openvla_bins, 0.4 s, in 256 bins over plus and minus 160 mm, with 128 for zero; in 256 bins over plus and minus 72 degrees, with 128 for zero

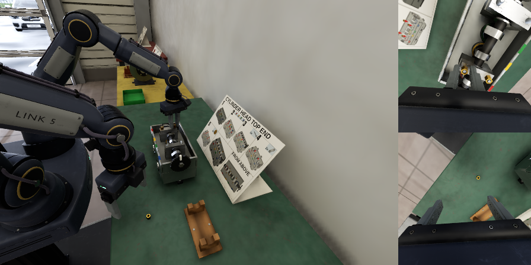R -181 170 477, -5 81 58, 37 -52 77, 93. L -115 -37 841, -6 81 58, -77 33 -54, 21. Base. Camera 629, 5 -81 -58

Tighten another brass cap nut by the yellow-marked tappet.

128 128 128 128 128 128 215 128 128 128 128 124 125 0 128 128 128
